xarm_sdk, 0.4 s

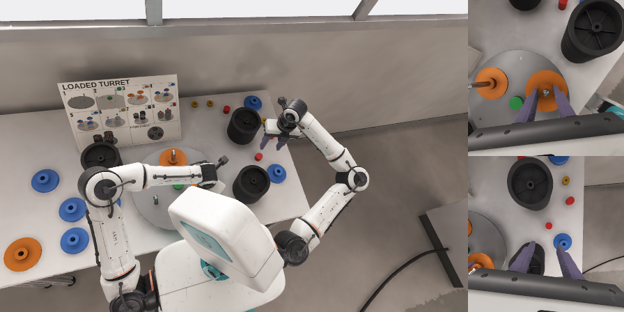R 440 -345 203, 0 0 -100, -25 -97 0, 57. L 350 -65 121, 13 -15 -98, -74 -67 0, 39. Base. Camera 32 146 1196, 35 -30 -89, -28 -94 20
right.set_servo_cartesian([440.4, -344.6, 203.1, 179.8, 0.0, -14.3])
right.set_gripper_position(375)
left.set_servo_cartesian([350.4, -65.3, 120.8, -180.0, -11.4, -48.2])
left.set_gripper_position(261)
base.move(0.0, 0.0, 0.0)

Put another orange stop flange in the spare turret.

right.set_servo_cartesian([440.5, -344.6, 203.4, 179.8, 0.0, -14.3])
left.set_servo_cartesian([350.5, -65.4, 68.2, -179.9, -11.5, -48.2])
left.set_gripper_position(381)
base.move(0.3, 0.0, 0.0)
